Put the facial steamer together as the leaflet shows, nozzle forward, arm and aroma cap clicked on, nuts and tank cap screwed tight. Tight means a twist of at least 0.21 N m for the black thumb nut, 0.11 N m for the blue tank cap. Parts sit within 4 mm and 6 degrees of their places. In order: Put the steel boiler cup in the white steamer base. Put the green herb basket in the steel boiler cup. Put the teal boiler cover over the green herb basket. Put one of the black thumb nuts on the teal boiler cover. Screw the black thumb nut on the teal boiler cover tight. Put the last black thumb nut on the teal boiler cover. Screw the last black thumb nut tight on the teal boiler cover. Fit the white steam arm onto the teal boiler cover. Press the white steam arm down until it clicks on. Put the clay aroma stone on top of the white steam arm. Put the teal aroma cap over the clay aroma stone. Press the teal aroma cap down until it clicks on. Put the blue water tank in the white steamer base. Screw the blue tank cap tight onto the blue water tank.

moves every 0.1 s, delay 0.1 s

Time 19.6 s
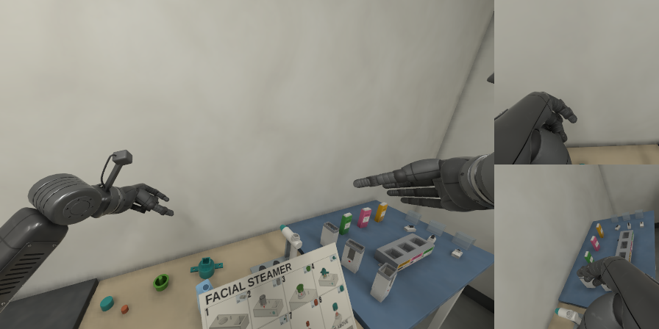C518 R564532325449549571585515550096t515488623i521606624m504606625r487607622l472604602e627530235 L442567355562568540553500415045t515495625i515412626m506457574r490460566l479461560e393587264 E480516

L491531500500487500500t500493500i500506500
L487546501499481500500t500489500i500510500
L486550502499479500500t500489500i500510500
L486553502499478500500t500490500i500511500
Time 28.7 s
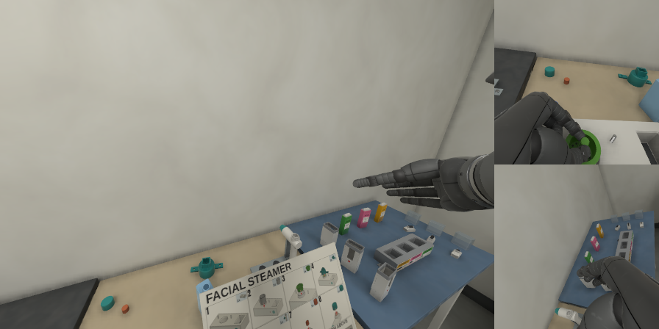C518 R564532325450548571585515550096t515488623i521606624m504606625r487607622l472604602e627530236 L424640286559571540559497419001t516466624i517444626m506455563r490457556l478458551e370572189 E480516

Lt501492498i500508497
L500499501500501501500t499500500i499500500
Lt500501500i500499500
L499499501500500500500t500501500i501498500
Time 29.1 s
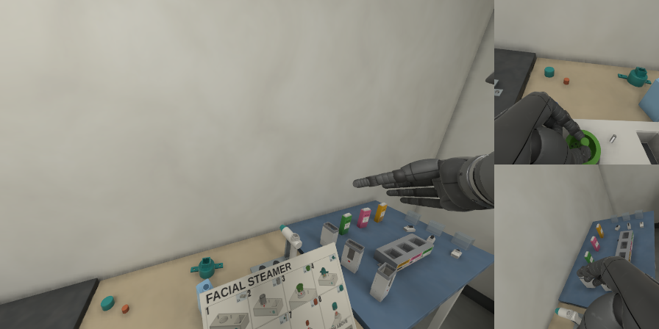C518 R564532325450548571585515550096t515488623i521606624m504606625r487607622l472604602e627530236 L424640286558571540558498419003t516467625i516443626m506455563r490457556l478458551e370572189 E480516

L498497500t501502500i501498500
L497493499t500502500i500498500
L493483499t500507499i499491499m500500502r500502503l501502502
L491475502t499512499i498486499m500501507r500503504l501502503
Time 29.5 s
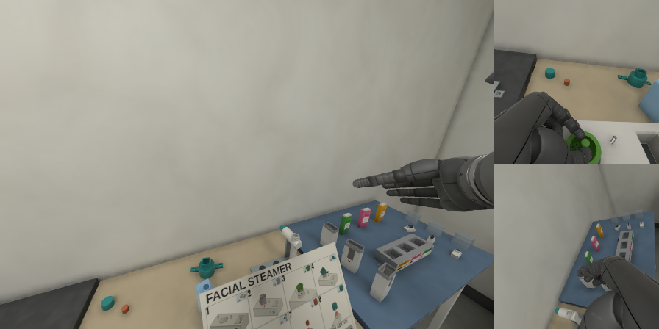C518 R564532325450548571585515550096t515488623i521606624m504606625r487607622l472604602e627530236 L424638286558571540558497419007t516470625i517441626m506455563r490457556l478458551e370571189 E480516

L499480519499501501500t499516500i498483500m500500505r500502506l500502506
L510492538499502501500t500517500i499483500m500500506
L517502550499503501500t500518500i500483500m500500505e494532549
L517504551499503502500t500518500i500483500r500500502l501500502
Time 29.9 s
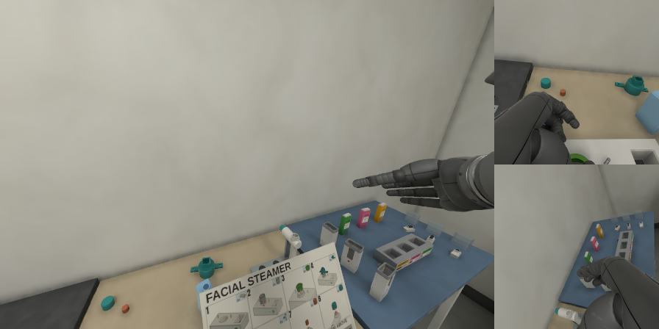C518 R564532325450548572585515550096t515488623i521606624m504606625r487607622l472604602e627530236 L425632298559572538556497418039t515491624i515417626m506456572r490460563l478461557e369576197 E480516

L518505550t500516500i500484500m500500502r500500502
L519505549500502502500t500509500m500500501r500500502l501500502
L519505550500503502500t500502500r500500502
L518505550499503503500e511513554
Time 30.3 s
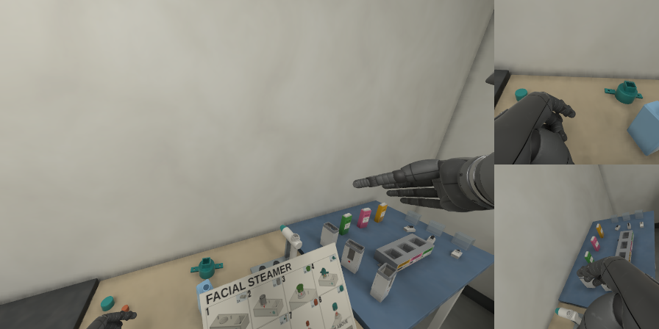C518 R564532325450548571585515550096t515488623i521606624m504606625r487607622l472604602e627530235 L432634315558573535554498416062t515506624i515401626m506456574r490460565l479461559e370584213 E480516

L518506551499502502500e514510554
L517505550500502502500e517508550
L518505550500502502500e520507548
L518504549500502502500
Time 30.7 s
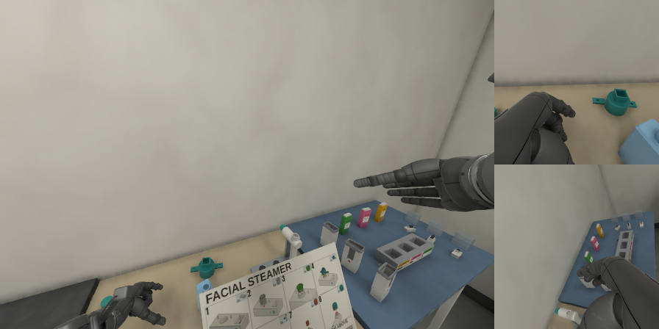C518 R564532325450548571585515550096t515488623i521606624m504606625r487607622l472604602e627530235 L440637338557576532550499413061t515505625i515401626m506456574r490460566l479461560e377589240 E480516

L518505549499502502500
L517506549499502502500
L517505550500502502500
L517505549500502502500e533495542
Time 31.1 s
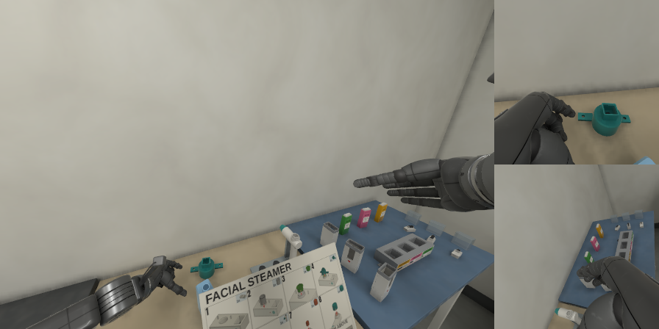C518 R564532325450548571585515550096t515488623i521606624m504606625r487607622l472604602e627530235 L446639356556577529547499412061t515505625i515401626m506456574r490460566l479461560e385589254 E480516

L517505548500502502500
L515504544500502502500
L512504534
L508502524500501501500
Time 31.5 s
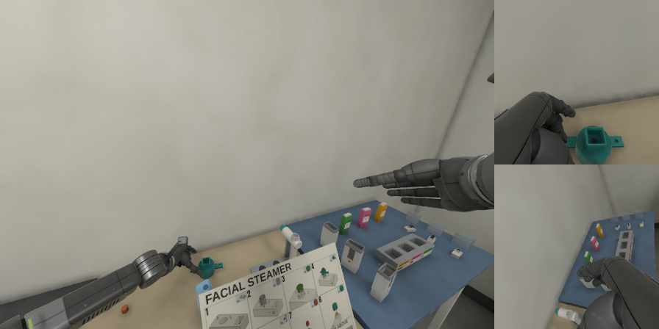C518 R564532325450549571585515550096t515488623i521606624m504606625r487607622l472604602e627530235 L453641374555579527544500410061t515505625i515401626m506456574r490460566l479461560e399587270 E480516

L503501512
hold
hold
hold
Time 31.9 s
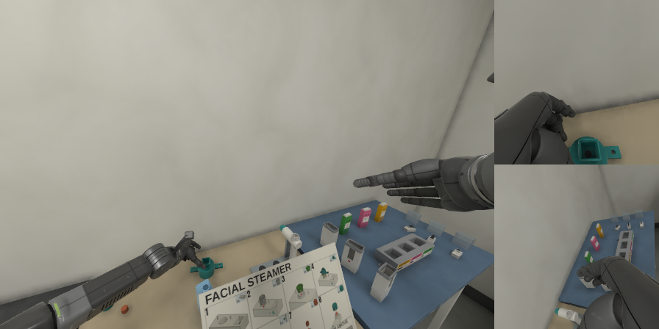C518 R564532325450548571585515550096t515488623i521606624m504606625r487607622l472604602e627530235 L455642379555579526543500410061t515505625i515401626m506456574r490460566l479461560e405587275 E480516

hold
hold
hold
L499500499
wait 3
L502509501t500496500i500504500
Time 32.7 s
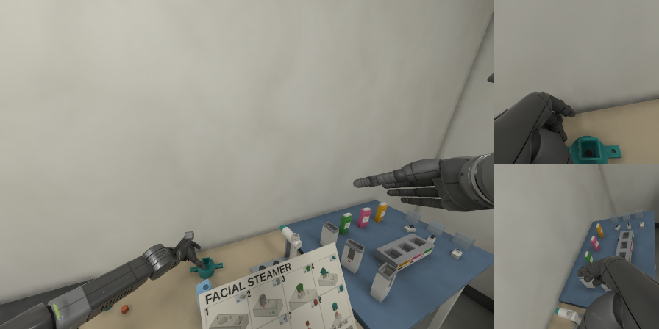C518 R564532325449548571585515550096t515488623i521606624m504606625r487607622l472604602e627530235 L455642379555579526544500410061t515505625i515401626m506456574r490460566l479461560e405587275 E480516

L504520502
L507528502t500496500i500503500
L507528503t500497500i500503500e516512504
L506523503t500496500i500503500
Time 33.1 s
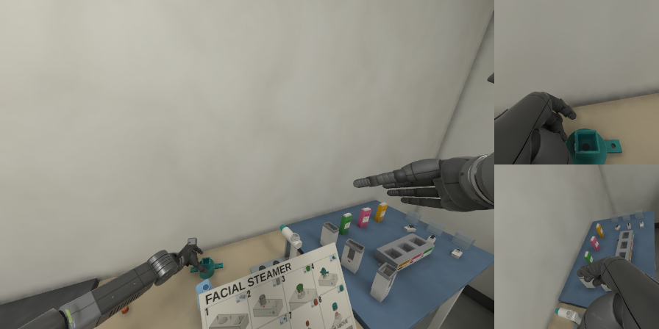C518 R564532325449548571585515550096t515488623i521606624m504606625r487607622l472604602e627530235 L457650380555579526543500410054t515500625i515405626m506456574r490460566l479461560e409591275 E480516

L504518502i500503500
L501510500t500497500i500503500
Lt500497500i500503500
L499499500t500497500
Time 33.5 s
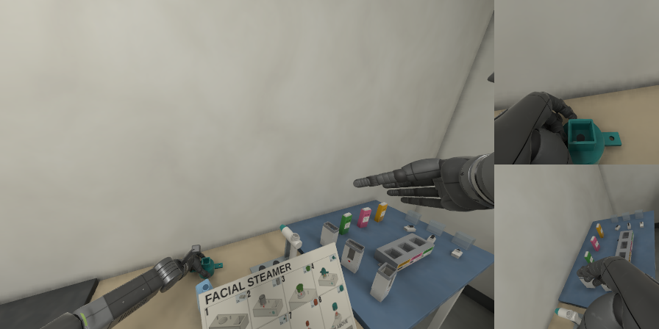C518 R564532325449548571585515550096t515488623i521606624m504606625r487607622l472604602e627530235 L459656380555579526543500410048t515496625i516410626m506456574r490460566l479461560e413594277 E480516

Lt500497500i500503500
Lt500497500
Lt499497500i499503500
Lt499497500i499503500
Lt500497500i500498500
Lt501496500i501503500
L499500500t501485499i501515499m500500498r500500498l500500498
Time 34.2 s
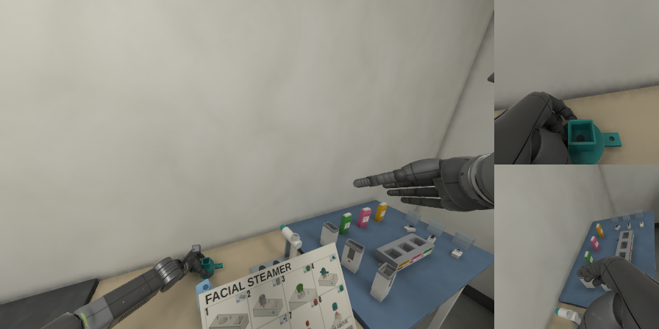C518 R564532325449548571585515550096t515488623i521606624m504606625r487607622l472604602e627530235 L459656380555579526544500410042t515492625i515413626m506456574r490460566l479461560e413594277 E480516

Lt502475497i502527497m500500497r500500497
Lt502473496i502528496m500500497r500500497l501500497
Lt502470495i503530495m500500497r500500497
L499491499i502530495m500500497r500500497l501499497
L499475500m500500497r500500497
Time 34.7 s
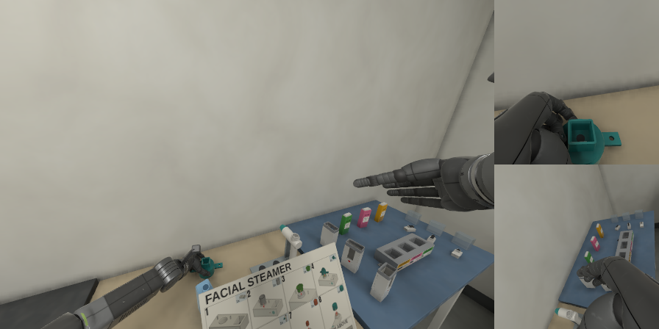C518 R564532325449548571585515550096t515488623i521606624m504606625r487607622l472604602e627530235 L459656380555579526544500410039t515490625i516415626m506456570r490460562l479461557e414594277 E480516

L499458500m500500497r500500497l500500498
L500450500m500500497r500499497l500500498e485473501
L499453500e487473502
L500462500m500500497r500499498l500499498
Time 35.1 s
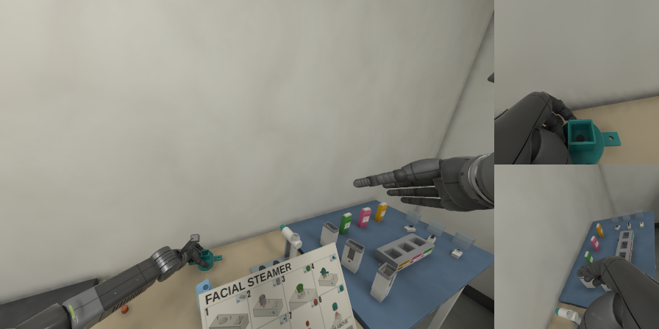C518 R564532325449548571585515550096t515488623i521606624m504606625r487607622l472604602e627530235 L459643380555579527544500410039t515490625i514415625m506456566r490460559l479460554e409588276 E480516

L499477499
hold
L499497500t501470494m500499499r500499499l500499499
hold
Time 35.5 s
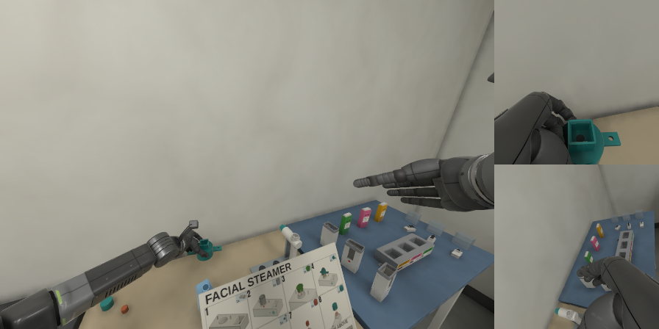C518 R564532325449548571585515550096t515488623i521606624m504606625r487607622l472604602e627530235 L459632381555579526544500410039t515490625i514415625m506456563r490459557l478459552e406582277 E480516

hold
L499499499r499499499
R499494499e501496500 L500493499e502509496
R499486498e501487500 L499485500e507515492
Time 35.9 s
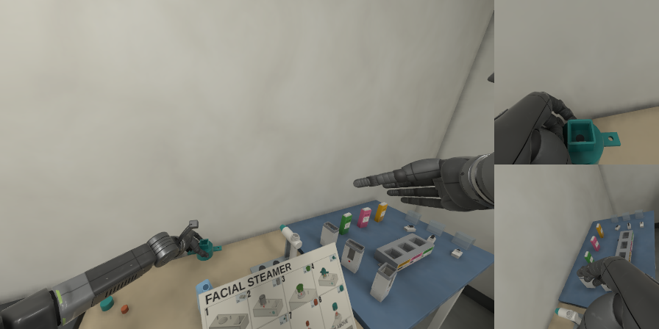C518 R564532325449548571585515550096t515488623i521606624m504606625r487607622l472604602e627529235 L459632380555579526544500410039t515489624i514415625m506455563r490458556l478458551e406583276 E480516

R499477498e502479499 L499476500501500500500e512513490
R499472499e501474500 L499472499e514507491
R499473500e501474501 L500473499e514502493
R499476500e501476501 L499477500e514498495
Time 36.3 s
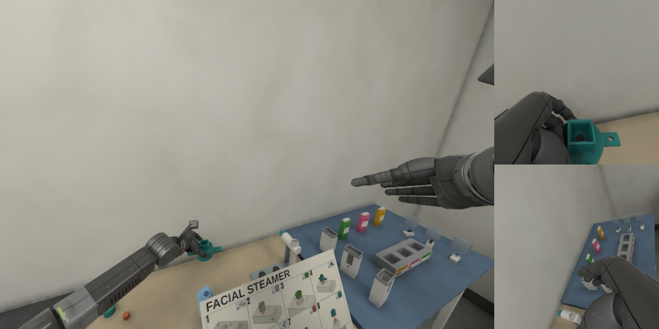C517 R564531326449548571585515550096t515488623i521606624m504606625r487607622l472604602e626529237 L458631383555579527544500410039t515489624i514415625m506455563r490457556l478458551e409593276 E480516

R498479500e502478501 L499481500e514495496
R498479500e502478502 L499481500e515496496
R498481500e502479502 L499482500500500500500e518496496
R498489500e503485503 L499489499e519501496
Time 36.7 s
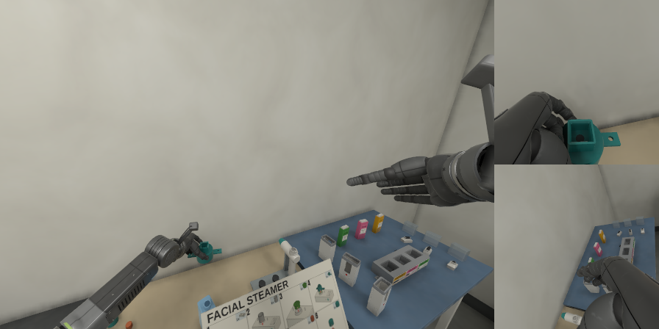C516 R563531329450548571585515550096t515488623i521606624m504606625r487607622l472604602e626529239 L457631385555579527544500410039t515489624i514415625m506455563r490457556l478458551e413601276 E480516

Le515505497
R499499500
hold
hold
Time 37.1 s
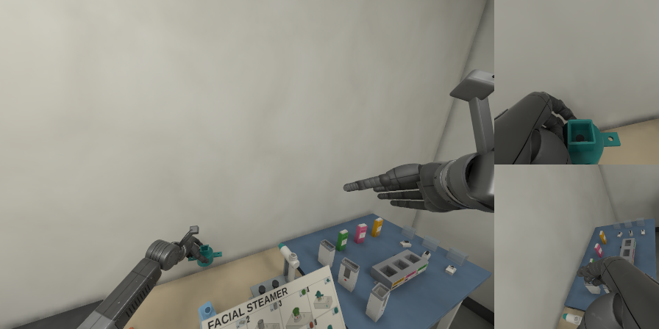C516 R562534330449549571585515550096t515488623i521606624m504606625r487607622l472604602e626530241 L457634385555579526544500410039t515489624i514415625m506455563r490457556l478458551e419607275 E480516

hold
B500500501
B498504510
L499499500 B494511526
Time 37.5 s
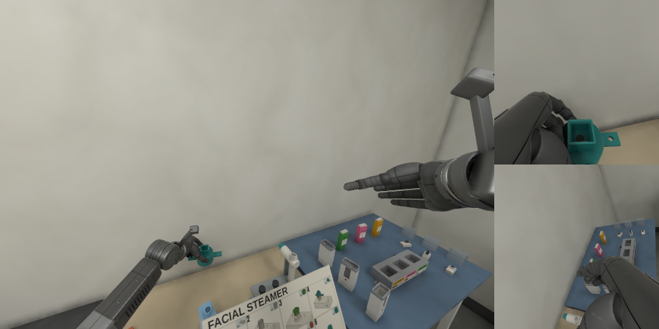C516 R562533330450548571585515550096t515488623i521606624m504606625r487607622l472604602e626530241 L457634385555579527544500410039t515489624i514415625m506455563r490457556l478458551e419607275 E480516

B490518544
B487523557
B485526565
B484527567
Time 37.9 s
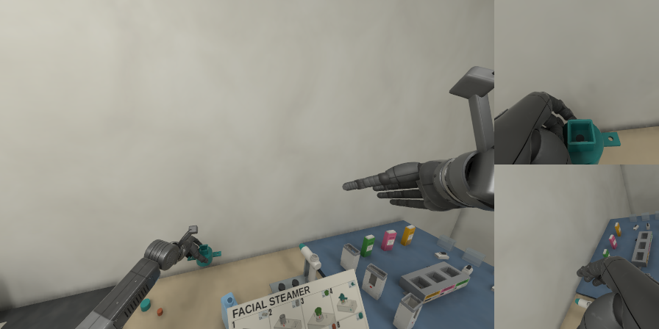C516 R562533329450549571585515550096t515488623i521606624m504606625r487607622l472604602e627529238 L456634385555579527544500410039t515489624i514415625m506455563r490457556l478458551e420607277 E480516

B485525563
B488521552
B492514536
Lt501471495i504530495 B497507518
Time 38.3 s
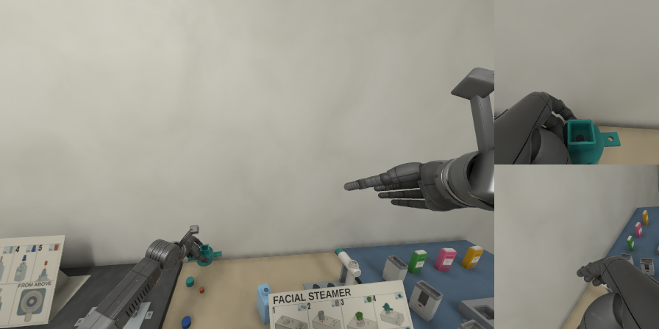C516 R563533330450548572585515550096t515488623i521606624m504606625r487607622l472604602e627530242 L457633386555579527544500410039t515489624i514415625m506455563r490457556l478458551e420607276 E480516

hold
hold
hold
hold
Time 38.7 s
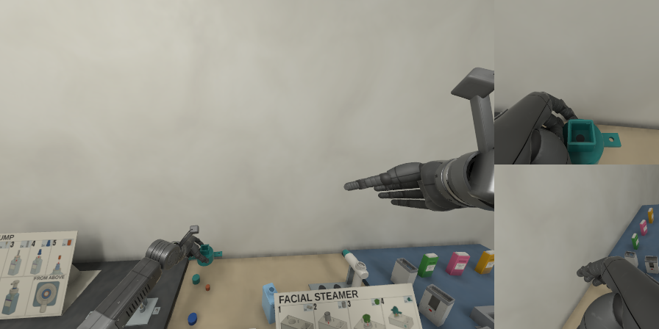C516 R563533330450549571585515550096t515488623i521606624m504606625r487607622l472604602e626530240 L457634385555579527544500410039t513489624i516415626m506455563r490457556l478458551e419607275 E480516

hold
hold
hold
hold
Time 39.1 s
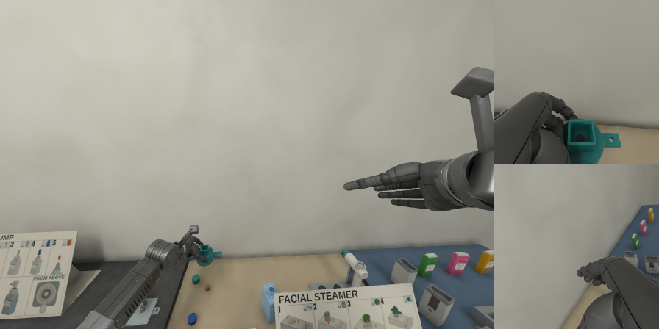C516 R562533330450548571585515550096t515488623i521606624m504606625r487607622l472604602e626530241 L457634386555579527544500410039t513489624i516415626m506455563r490457556l478458551e419607275 E480516

Lt504471495
hold
L499500494
L500502480500501500500
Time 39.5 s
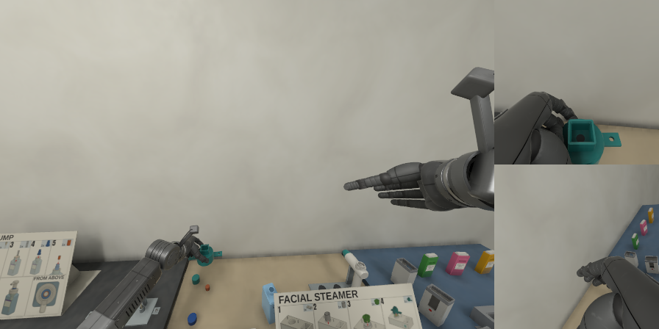C516 R562533330449548571585515550096t515488623i521606624m504606625r487607622l472604602e626530241 L457634385555579527544500410039t514489624i516415626m506455563r490457556l478458551e418607274 E480516

L502505465500502500500
L504506454500503500500
L505507449500503499500
L505508447500503499500
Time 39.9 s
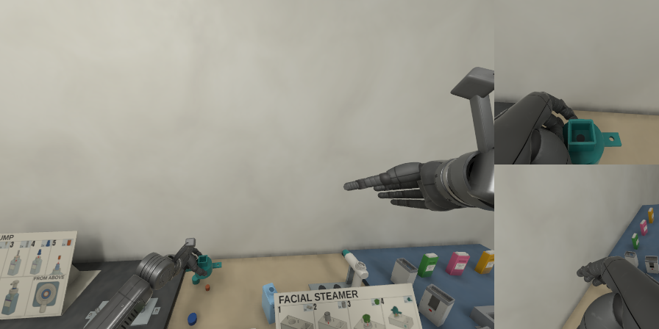C516 R562533330449549571585515550096t515488623i521606624m504606625r487607622l472604602e626530241 L459636368555579525541501409039t515489624i516415626m506455563r490457556l478458551e411617262 E480516

L504508447500503500500e479517463
L505508446499504500500e480513463
L505508447e482512462
L505508448499503499500
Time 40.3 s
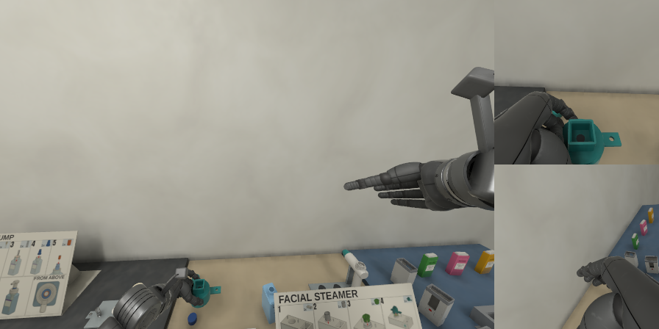C516 R562533330449548571585515550096t515488623i521606624m504606625r487607622l472604602e626530241 L461639349556580523538500407039t515489624i516415626m506455563r490457556l478458551e405622251 E480516

L504510448500504499500t504471495i501530495
L504512452500504500500
L503515462
L502519478
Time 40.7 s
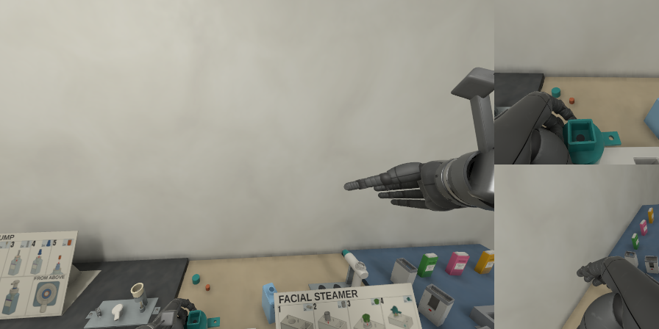C516 R563533330449548571585515550096t515488623i521606624m504606625r487607622l472604602e626530241 L463644329557579521534501406039t516490625i514415625m506455563r490457556l478458551e400626235 E480516

L500518491499501499500
L499511499
hold
Lt501470494
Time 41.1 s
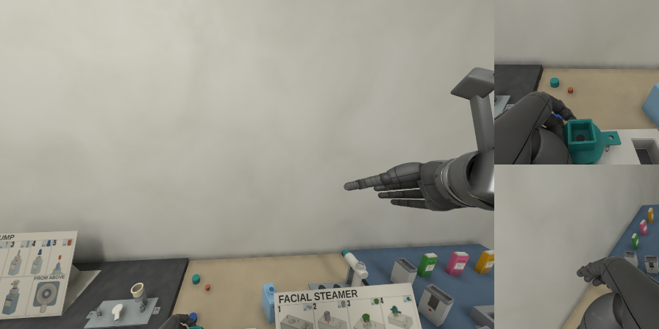C516 R563533330449548571585515550096t515488623i521606624m504606625r487607622l472604602e626530241 L464650325558579520533500406039t517490625i514415625m506455563r490457556l478458551e399628228 E480516

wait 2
Lt500471495i504530495
hold
L498499502
hold
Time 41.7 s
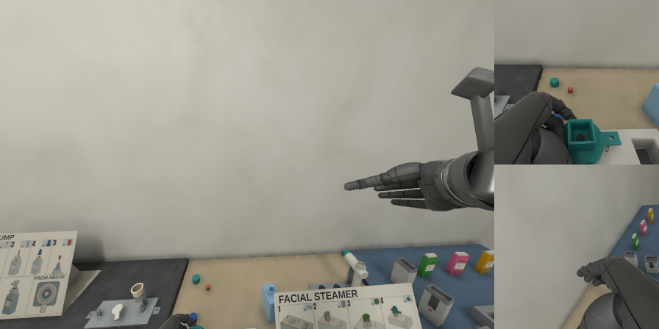C516 R563533330449548571585515550096t515488623i521606624m504606625r487607622l472604602e626530241 L464650325558579520533500406039t516489624i515415625m506455563r490457556l478458551e399628229 E480516

hold
L499500500
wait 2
L499501501
L500504501500501500500
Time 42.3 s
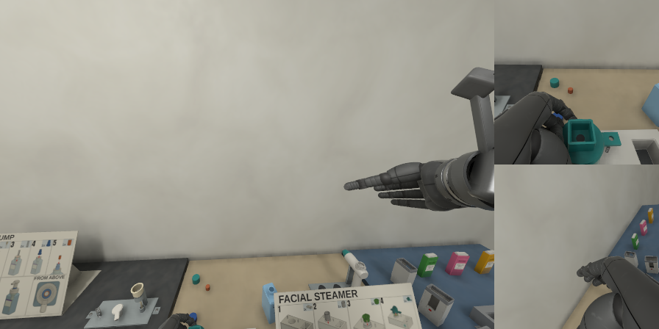C516 R563533330449548571585515550096t515488623i521606624m504606625r487607622l472604602e626530241 L464649325558579520533500406039t515489624i515415626m506455563r490457556l478458551e399628229 E480516

L500506501
L500506500
L499506500
L499506500
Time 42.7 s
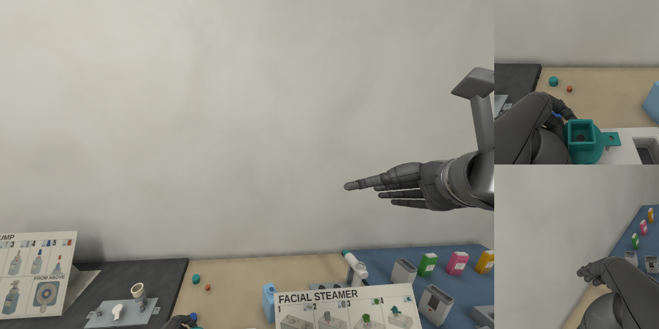C516 R563533330449548571585515550096t515488623i521606624m504606625r487607622l472604602e626530241 L464652325558579519532500405039t515489624i515415626m506455563r490457556l478458551e400628228 E480516

L499506500
L499506500
L499506500
L499506501
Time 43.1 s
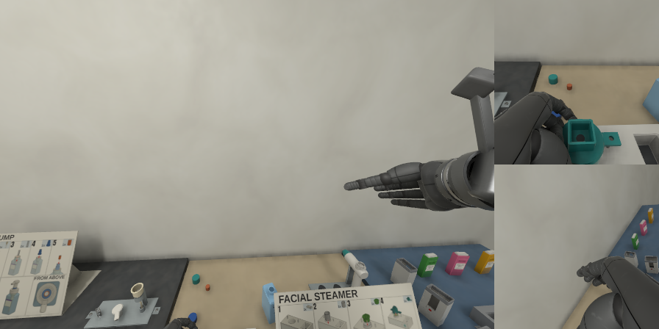C516 R563533330449548571585515550096t515488623i521606624m504606625r487607622l472604602e626530241 L464654325558579519532500405039t515489624i515415626m506455563r490457556l478458551e400629227 E480516

L499505501
L499505501
L499505500
L499506500
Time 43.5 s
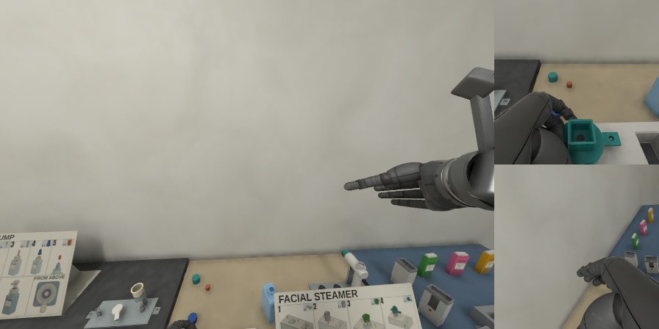C516 R563533330449548571585515550096t515488623i521606624m504606625r487607622l472604602e626530241 L464657325558579519532500405039t515489624i515415626m506455563r490457556l478458551e401630227 E480516

L499506500
L499506501
L499506501
L499506501
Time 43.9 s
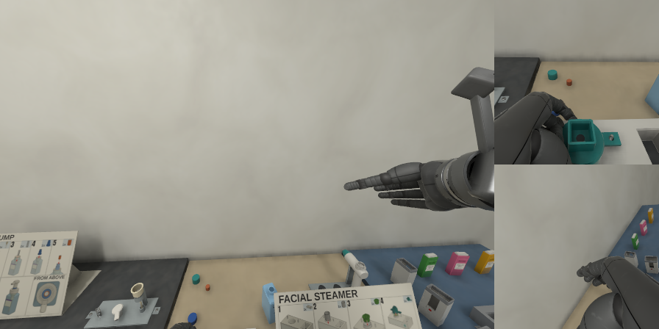C516 R563533330449548571585515550096t515488623i521606624m504606625r487607622l472604602e626530241 L464660325558579519532500405039t515489624i515415626m506455563r490457556l478458551e402630226 E480516

L499504500
hold
L499500501
hold
L499500501
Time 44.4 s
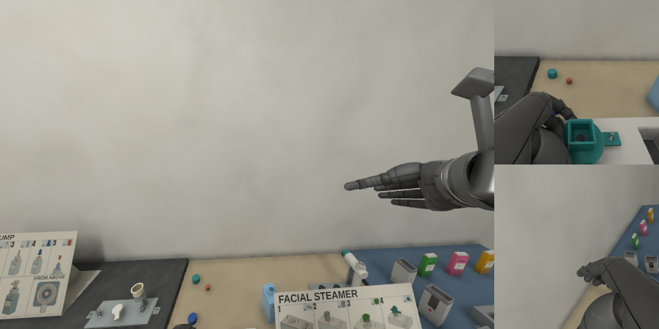C516 R563533330449548571585515550096t515488623i521606624m504606625r487607622l472604602e626530241 L464660325558579519532500405039t515489624i515415626m506455563r490457556l478458551e402630226 E480516

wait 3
E500505
E498527
E496559
E493593
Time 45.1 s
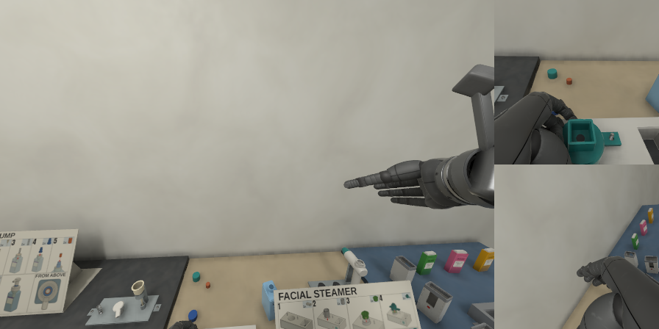C517 R562533330449548571585515550096t515488623i521606624m504606625r487607622l472604602e626529241 L464660325558579519532500405039t515489624i515415626m506455563r490457556l478458551e402630226 E480518

E491614
E491617
E492599
E495565
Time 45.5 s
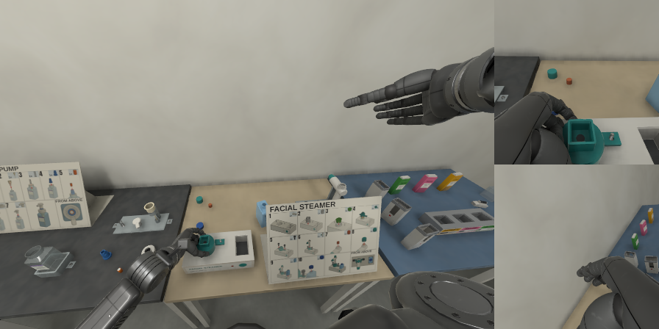C541 R559524334447548570583515553096t515488623i521606624m504606625r487607622l472604602e626520248 L461651327557579521536500407039t515489624i515415626m506455563r490457556l478458551e402621225 E478541

hold
hold
hold
hold
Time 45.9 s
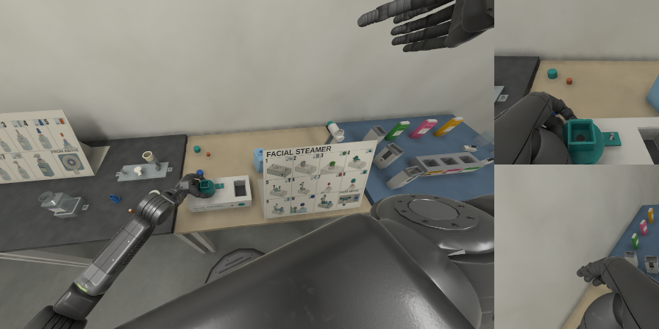C554 R557519338446548569582515555096t515488623i521606624m504606625r487607622l472604602e625516253 L459647329557579522537500407039t515489624i515415626m506455563r490457556l478458551e402617226 E477554

hold
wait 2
R498500502500499500500 L498500501
R498502507499498500500
R497505513499495500500
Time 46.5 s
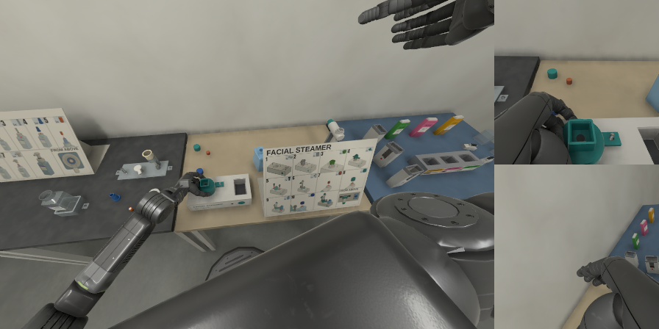C554 R557519339445548568582515555096t515488623i521606624m504606625r487607622l472604602e625516254 L459647329557579522537500407039t515489624i515415626m506455563r490457556l478458551e402617226 E477554

R495509520498492499500e508515523
R493515527498489498500e509521530
R490521533498486498500e508526536
R486526536498484497500e506530541
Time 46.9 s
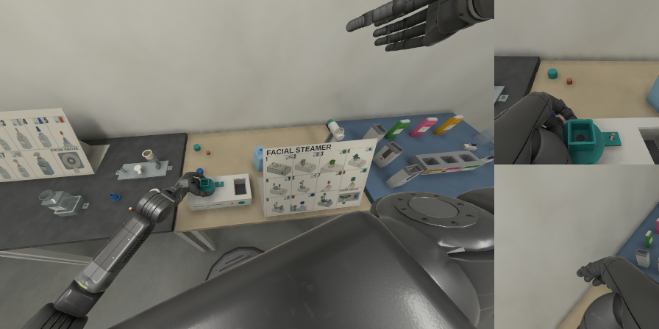C554 R554526349436551557573516567096t515488623i521606624m504606625r487607622l472604602e629524266 L459646329557579522537500407039t515489624i515415626m506455563r490457556l478458551e402616226 E477554

R481532537498483496500e503533545 L499500500
R474539538499482495500e499535547
R467544537500480494500e494538549
R460547533500479492500e489538550
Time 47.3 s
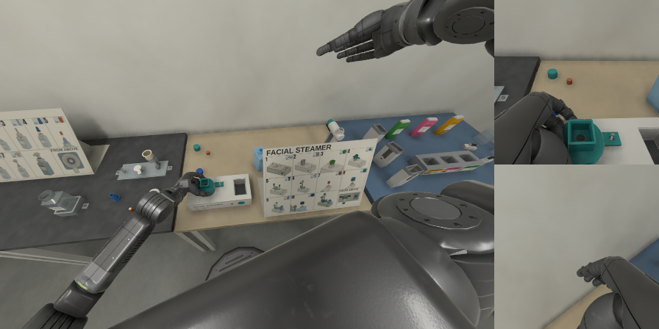C554 R546539361428556541557514581096t515488623i521606624m504606625r487607622l472604602e629535280 L458647329557579522537500407039t515489624i515415626m506455563r490457556l478458551e402616226 E477554

R457547527501480491500e485535546
R454550521502480491500e482535544
R453546515503481492500e481530537
R456540509503483493500e480525531
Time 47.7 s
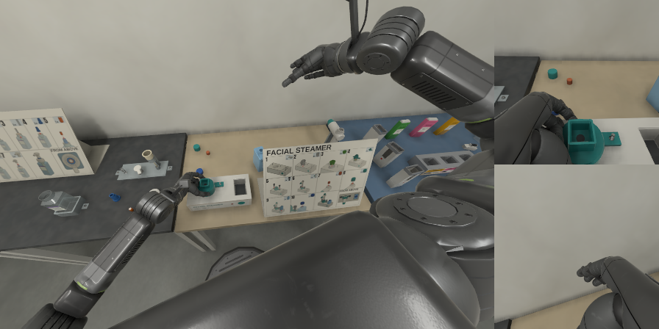C554 R526562371426565518529506596096t515488623i521606624m504606625r487607622l472604602e621553303 L459647328557579522537500407039t515490625i515415626m506455563r490457556l478458551e402616225 E477554

R462532504503486493500e481519526
R471525500503489495500
R479516499503492497500
R489509499501496498500
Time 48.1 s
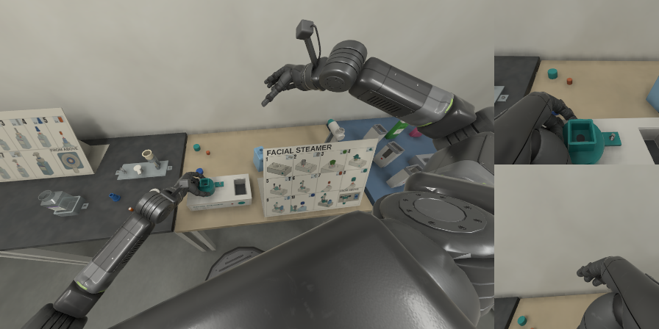C554 R515572371429570509513501599096t515488623i521606624m504606625r487607622l472604602e615559310 L459646328557579522537500407039t515490625i515415626m506455563r490457556l478458551e402616225 E477554

hold
hold
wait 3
R498498499
hold
